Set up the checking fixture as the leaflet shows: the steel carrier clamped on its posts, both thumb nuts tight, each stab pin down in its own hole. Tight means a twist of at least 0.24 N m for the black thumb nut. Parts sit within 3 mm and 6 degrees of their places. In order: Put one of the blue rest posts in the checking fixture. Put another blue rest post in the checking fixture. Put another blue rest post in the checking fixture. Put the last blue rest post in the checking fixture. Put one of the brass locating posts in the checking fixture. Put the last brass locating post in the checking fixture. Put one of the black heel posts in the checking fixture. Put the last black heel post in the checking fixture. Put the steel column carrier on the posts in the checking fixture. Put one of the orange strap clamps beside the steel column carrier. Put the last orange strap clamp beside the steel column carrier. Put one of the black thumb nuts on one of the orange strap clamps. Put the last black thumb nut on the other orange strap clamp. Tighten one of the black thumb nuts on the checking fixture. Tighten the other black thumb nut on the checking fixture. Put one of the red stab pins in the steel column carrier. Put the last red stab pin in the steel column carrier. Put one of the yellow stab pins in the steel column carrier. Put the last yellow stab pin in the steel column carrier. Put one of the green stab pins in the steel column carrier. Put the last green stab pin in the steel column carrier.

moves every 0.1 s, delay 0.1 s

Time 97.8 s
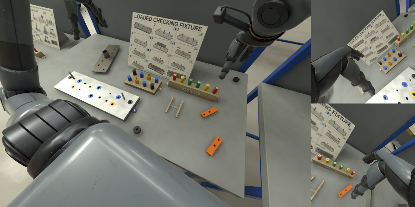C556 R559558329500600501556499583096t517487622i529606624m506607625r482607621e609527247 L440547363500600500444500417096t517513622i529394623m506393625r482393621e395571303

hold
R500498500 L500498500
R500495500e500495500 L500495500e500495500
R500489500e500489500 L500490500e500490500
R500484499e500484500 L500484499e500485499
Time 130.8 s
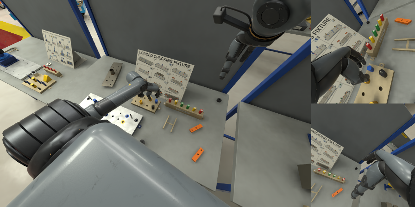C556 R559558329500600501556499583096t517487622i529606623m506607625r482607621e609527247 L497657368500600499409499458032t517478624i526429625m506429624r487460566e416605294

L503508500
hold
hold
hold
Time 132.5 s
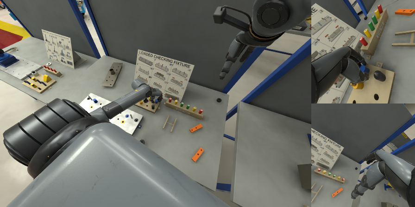C556 R559558329500600501556499583096t517487622i529606623m506607625r482607621e609527247 L500670368500600500409500458023t517473624i525433625m506434625r487460566e421608294

Lt500496500i500500499m500505500
Lt500500499i500501500m500502500
Lt501493498i500505499m500501499r500500499
L500500500t501488497i499508499m500503498r500500497
Lt501488497m500504498
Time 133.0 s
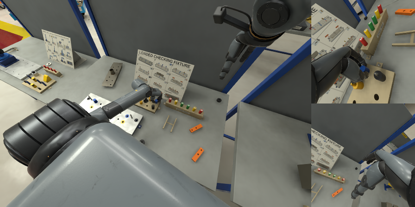C556 R559558329500600501556499583096t517487622i529606623m506607625r482607621e609527247 L500670368500600500409500458016t517469623i525437625m506438624r487460566e421608294

L500495500i499507498r500500497
L500487500m500504498r500500497
L496479498r500500497
L489472494r500500497
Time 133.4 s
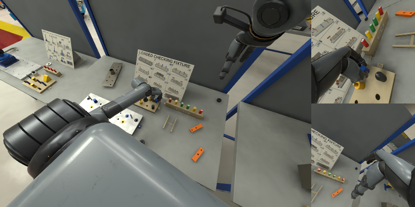C556 R559558329500600501556499583096t517487622i529606624m506607625r482607621e609527247 L500666368500600500409500458014t517468623i525437625m506438624r487460562e420607294

L478474486t502487496i499508497m500505498r500500497
L465481480500501499500t502485496i499509497
L457489475t502484495i499510497m500506498r500499498
L455495474e470483465
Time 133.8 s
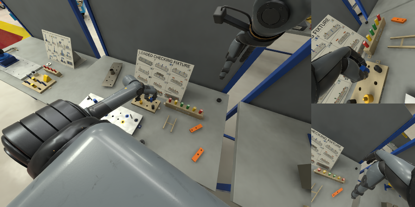C556 R559558329500600501556500583096t517487622i529606623m506607625r482607621e609527247 L488657362501600501409501459014t517468623i525437625m506438624r487460558e410603288

L454499474r500499499e473482464
L455500474r500499499e475479465
L455500474e477476466
L455501474e481475466
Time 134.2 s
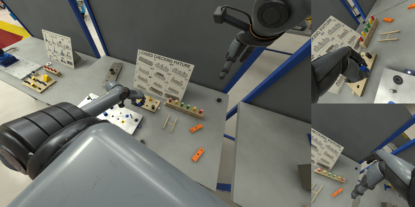C556 R559558329500600501556499583096t517487622i529606623m506607625r482607621e609527247 L469656351501600501409501459014t516468623i525437625m506438624r487458557e398595273

L457504475e486478468
L461509478
L471512484
L483513491
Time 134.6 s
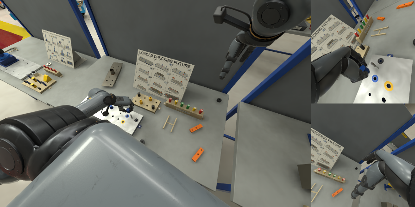C556 R559558329500600501556499583096t517487622i529606624m506607625r482607621e609527247 L451658341501600501409501459014t516468623i525437625m506438624r487458557e391585259

L493511496
hold
hold
hold
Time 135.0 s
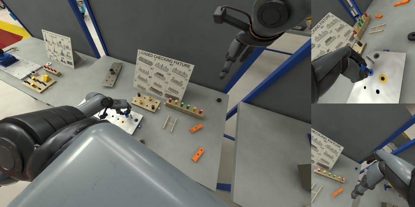C556 R559558329500600501556499583096t517487622i529606624m506607625r482607621e609527247 L448662340501600501409501459014t516468623i525437625m506438624r487458557e391584256

hold
L500501500
L500503500
L501505499
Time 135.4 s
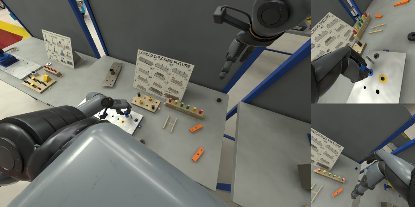C556 R559558329500600501556499583096t517487622i529606624m506607625r482607621e609527247 L448662340500600501409501459014t516468623i525437625m506438624r487458557e391584256

L501505499
L500505499
L500505499
L500506499
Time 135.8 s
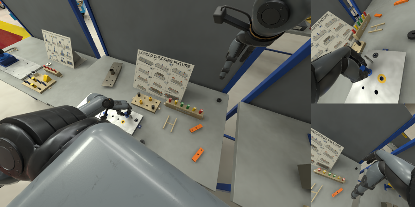C556 R559558329500600501556499583096t517487622i529606624m506607625r482607621e609527247 L448665339501600501409501459014t516468623i525437625m506438624r487458557e391585256

L500506500
L500505500
L500505500
L500505500
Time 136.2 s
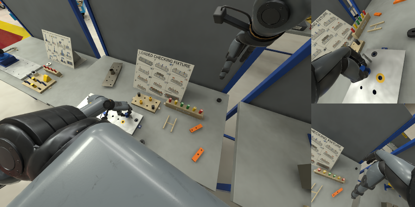C556 R559558329500600501556499583096t517487622i529606623m506607625r482607621e609527247 L448667339500600500409501459014t516468623i525437625m506438624r487458557e392586257

L500505500
L500504500
L500500500
hold
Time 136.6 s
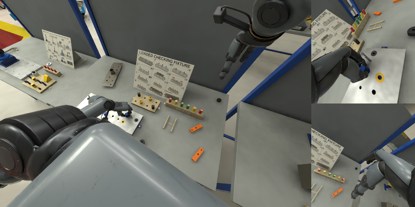C556 R559558329500600501556499583096t517487622i529606623m506607625r482607621e609527247 L448668340501600501409501459014t516468623i525438625m506438624r487458557e392587258

Lt504485495r500499500
L500500500
hold
hold
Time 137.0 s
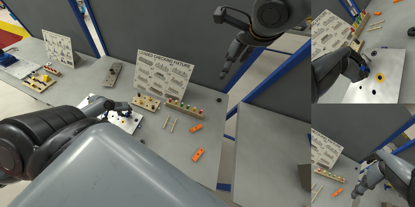C556 R559558329500600501556499583096t517487622i529606623m506607625r482607621e609527247 L449668339501600501409501459014t518468623i525438625m506439624r486457557e392587257

Lt502486496i499509497
L500499500t501494498i500504499m500502499
Lt500501500i500499500m500499500
L500498500t500501500
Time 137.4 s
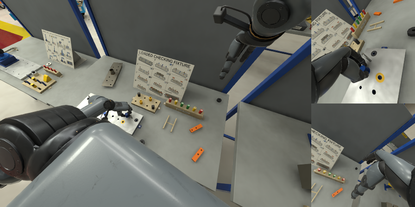C556 R559558329500600501556499583096t517487622i529606624m506607625r482607621e609527247 L448668339500600500409501459015t518469623i525437625m506438624r486457557e392586257

Lt500501500i500498500m500498500
L500497500t500502500i500498500m500498500
L500490500t500503500i500496500m500496500
L502482501500501500500t500507500i501494500m500493500r500502504
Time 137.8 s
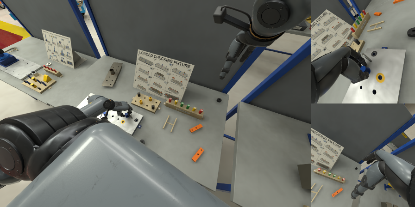C556 R559558329500600501556499583096t517487622i529606623m506607625r482607621e609527247 L448667339500600500409501459020t517471623i525434625m506436624r486457557e392586257

L508479507500503500500r500501505
L517480514499507500500r500501505
L528483525499514500500t499501500r500501505
L537488533500520500500r500501505
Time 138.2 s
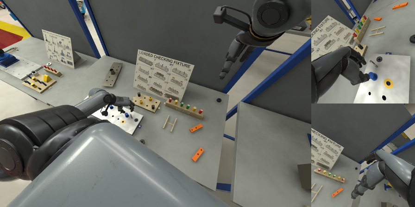C556 R559558329500600501556499583096t517487622i529606623m506607625r482607621e609527247 L454658344501600500406501466032t517477623i526429625m506429624r487459562e391585262

L541491537500523500500
L542493537500524500500
L542493536500524500500
L541494535500523500500
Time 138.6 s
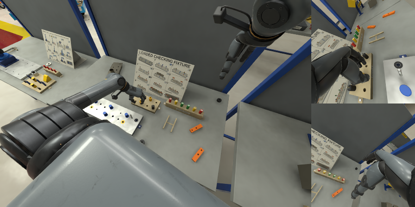C556 R559558329500600501556499583096t517487622i529606623m506607625r482607621e609527247 L471655359500600500400500500032t517477623i526429625m506429624r487459566e397588287

L539498533500519500500
L535504529500515500500
L524509520501509500500
L512511510
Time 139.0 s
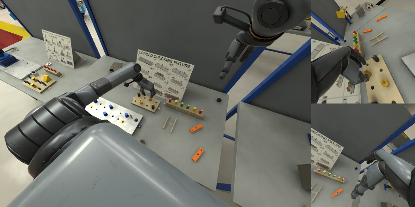C556 R559558329500600501556499583096t517487622i529606624m506607625r482607621e609527247 L488657372500600499404500527032t517477623i526429625m506429624r487459566e416592312

L503507503
L500502500
L499500499500500500500
hold
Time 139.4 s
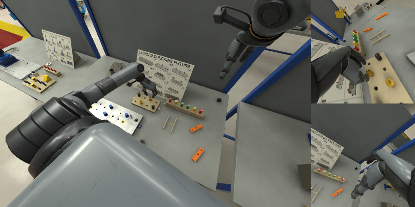C556 R559558329500600501556499583096t517487622i529606623m506607625r482607621e609527247 L489659374500600500404500527032t517477623i526429625m506429624r487459566e418593313

hold
L501507501t500498500i500502499m500502500
L501514502t501496500i500503500m500501500
L501519502t500499500i500501500m500501500
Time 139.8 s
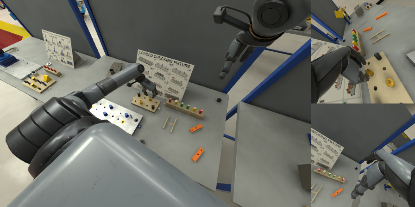C556 R559558329500600501556499583096t517487622i529606624m506607625r482607621e609527247 L489661374500600499404500527030t517476623i526430625m506430624r487459566e418593313

L501521501
L501519500
L500513500501499500500
L500507500
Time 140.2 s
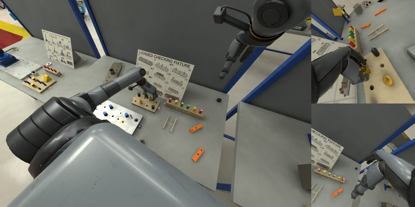C556 R559558329500600501556499583096t517487622i529606623m506607625r482607621e609527247 L489669374500600499404500527029t517476623i526431625m506430624r487459566e422596313

hold
hold
hold
Lt500498500i500503500m500502500
Lt500492500i499505500m500508500
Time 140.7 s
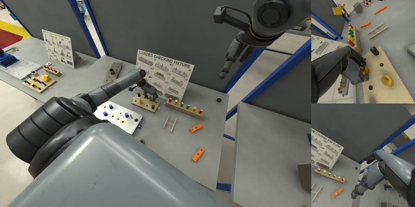C556 R559558329500600501556499583096t517487622i529606624m506607625r482607621e609527247 L489670374500600500404500527029t517476623i526431625m506430624r487459566e422597313

Lt500490500i499505500m500510500
Lt500496500i499506500m500505500
Lt500502500i499506500m500504500
Lt501496499i500502499m500501499
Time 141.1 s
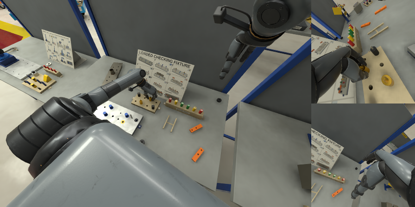C556 R559558329500600501556499583096t517487622i529606623m506607625r482607621e609527247 L489670374500600500404500527016t517470624i525436625m506438625r487459566e422597313

Lt501488497i500503498m500504498r500500498
Lt502485496i500503498r500500497
L500498500t501488496i500505498
L500490500t501489497i499507499m500505499r500500497
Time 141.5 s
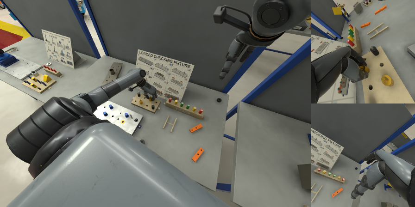C556 R559558329500600501556499583096t517487622i529606623m506607625r482607621e609527247 L489670374500600500404500527014t517468623i525436624m506439624r487459565e422597312

L500479499i499507498m500505498r500500497
L497467497500501500500
L493458492500503500500t501488497i499507498m500506498r500500497
L483458483500505499500t502486496i499508498m500506498
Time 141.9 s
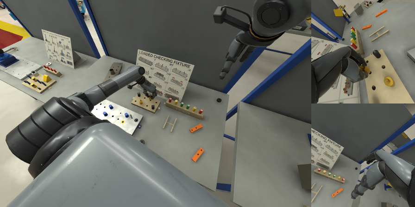C556 R559558329500600501556499583096t517487622i529606623m506607625r482607621e609527247 L489662374500600500404500527014t516468623i525437625m506440624r487459561e418594312

L473464474499507500500t502484495m500507497r500499497
L466477466499508500500i499509497
L462489461499509500500r500499498
L460497459499509500500r500499499
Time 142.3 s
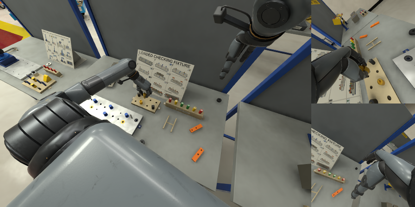C556 R559558329500600501556500583096t517487622i529606623m506607625r482607621e609527247 L478647364500600501407500536013t516468623i525436625m506440624r487458558e405587306

L460500460499508500500
L459501460499508500500
L459502460499509500500
L460507460499509500500
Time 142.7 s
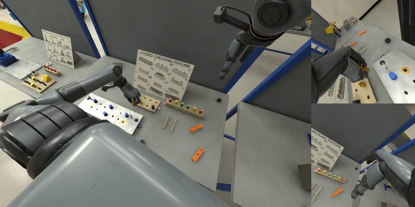C556 R559558329500600501556500583096t517487622i529606623m506607625r482607621e609527247 L461646347501600501412500547013t516468623i525437625m506440624r486458557e393580291

L462514462499508500500
L469524469499506500500
L477532478499505501500
L487530488
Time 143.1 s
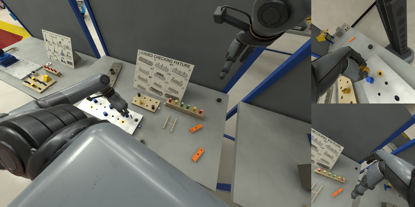C556 R559558329500600501556499583096t517487622i529606624m506607625r482607621e609527247 L446652332501600500417501556013t516468623i525437625m506440624r486458557e387576277

L495521496
L500511499500500500500
hold
hold
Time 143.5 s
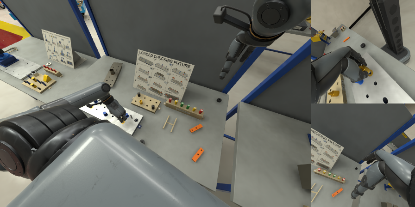C556 R559558329500600501556499583096t517487622i529606623m506607625r482607621e609527247 L442662328500600500419501558013t516468623i525437625m506440624r486458557e388578275

hold
hold
L501501500
L502504500
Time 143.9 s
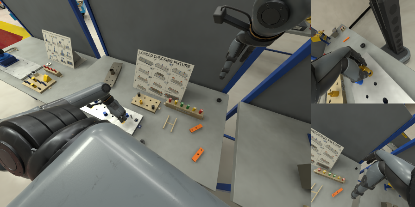C556 R559558329500600501556499583096t517487622i529606623m506607625r482607621e609527247 L442662328500600500419500558013t516468623i525437625m506440624r486458557e388578275

L503505500
L502505500
L501505500
L501505500
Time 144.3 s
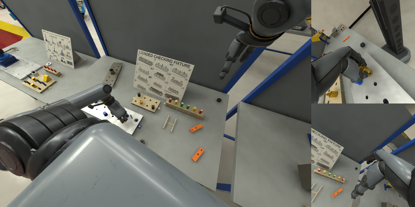C556 R559558329500600501556499583096t517487622i529606624m506607625r482607621e609527247 L443664328500600500419501558013t516468623i525437625m506440624r486458557e388579276

L500505500
L500505500
L500506499
L500499499
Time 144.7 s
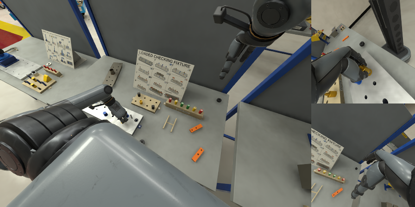C556 R559558329500600501556499583096t517487622i529606623m506607625r482607621e609527247 L443665329500600500419500558013t516468623i525437624m506440624r486458557e389580276

hold
hold
hold
hold
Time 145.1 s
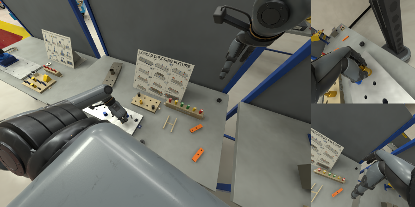C556 R559558329500600501556499583096t517487622i529606623m506607625r482607621e609527247 L443665328500600500419500558013t516468623i525437624m506440624r486458557e389580276

hold
Lt501491498i500505499m500504499
L500498499t500499500i500501500m500501500
Lt500501500i500499500m500499500
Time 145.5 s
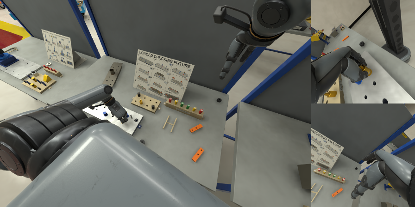C556 R559558329500600501556499583096t517487622i529606623m506607625r482607621e609527247 L443665329500600500419500558014t516468623i525437625m506440624r486458557e389580276

L500498500t500501500i500499500m500498500
L500498500t500501500i500498500
L500497500t500502500i500497500m500497500
L500491500t501508500i501493500m500492500r500501503
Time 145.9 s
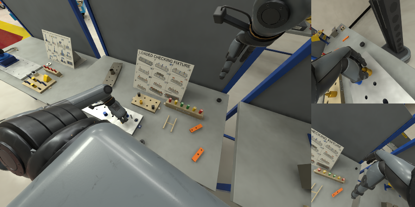C556 R559558329500600501556499583096t517487622i529606624m506607625r482607621e609527247 L443665329500600500419500558018t516470624i525435625m506438625r486458557e389580276

L501483501t501507500i500495500m500492500r500502506
L505476506500496500500r500502506
L510473513500491500500r500501506
L519478525500482500500r500500504
